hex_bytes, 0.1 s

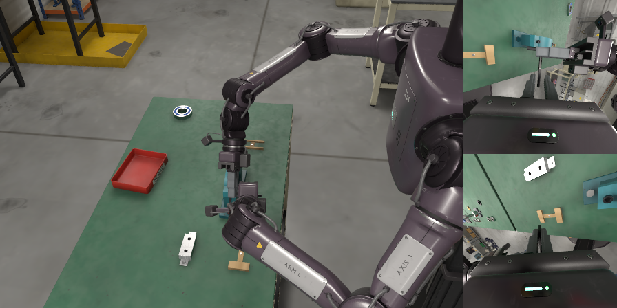R -32 901 866, -6 81 -58, 34 56 75, 5. L 12 868 817, 4 58 82, 7 -82 57, 18. Base. Camera 1076, -3 66 75, 100 4 0

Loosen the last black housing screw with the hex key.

8018037FE800800800FEF7FF80386B800800800D6E800800800
